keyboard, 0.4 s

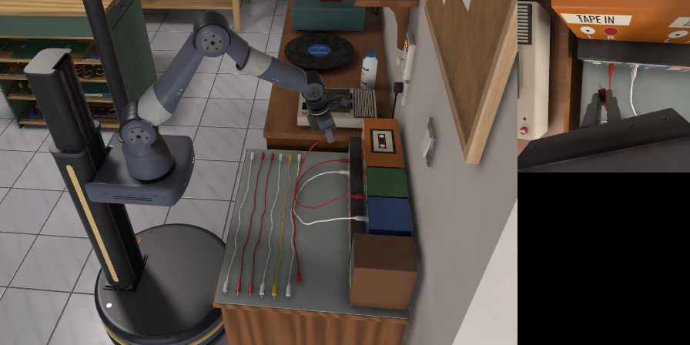R 184 1023 1266, 29 95 7, 24 0 -97, 11. Base. Camera 1154, -3 68 73, 100 5 0

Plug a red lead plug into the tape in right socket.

> d59 f6 s8 e18 x11
